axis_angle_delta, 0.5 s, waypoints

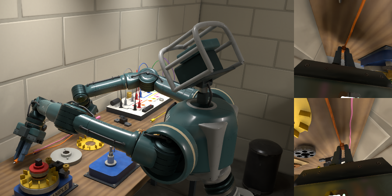R 618 -133 872, 19 -53 -83, 98 13 14, 11. L 619 277 864, 3 57 -82, -100 -2 -5, 11. Base. Camera -300 1011 1523, 44 -83 -34, -87 -49 6

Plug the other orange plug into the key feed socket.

right position: -2.1 -2.7 4.1; rotation: 0.97 -0.22 -0.14 30.3; gripper: 0.0
left position: -2.2 -4.5 3.9; rotation: -0.82 -0.54 0.19 33.0; gripper: 0.0
base: 0.0 0.0 0.0
